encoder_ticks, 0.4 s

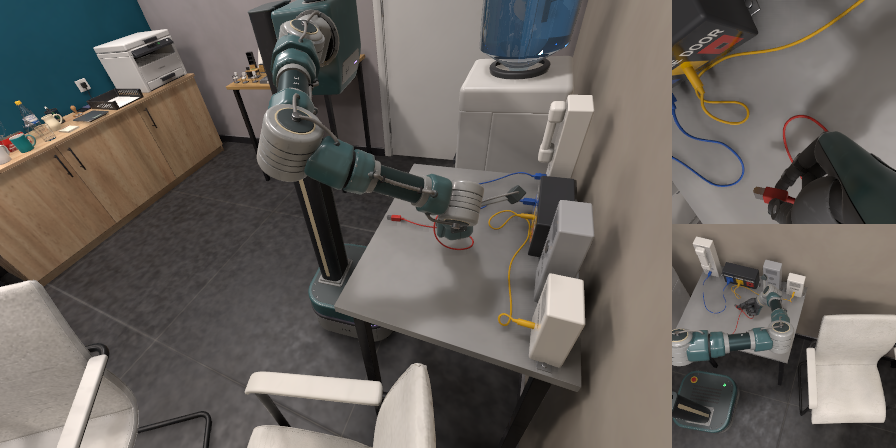R joints 63 70 -93 88 125 -62 66, 427 -238 85, -29 92 -25, 21 -19 -96, 0, tips 16 36 124, 16 58 125, 6 45 63, -10 43 56, -22 42 51. Torso joints 750. Base. Camera 473 -906 624, -38 67 -64, 92 36 -17
2763,2849,993,3053,3476,1343,2800,0,16,36,124,16,58,125,6,45,63,-10,43,56,-22,42,51,750,0,0,2048

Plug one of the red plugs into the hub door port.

2734,2835,987,3013,3564,1475,3002,0,21,66,110,22,28,110,6,45,63,-10,43,56,-21,41,51,750,0,0,2048
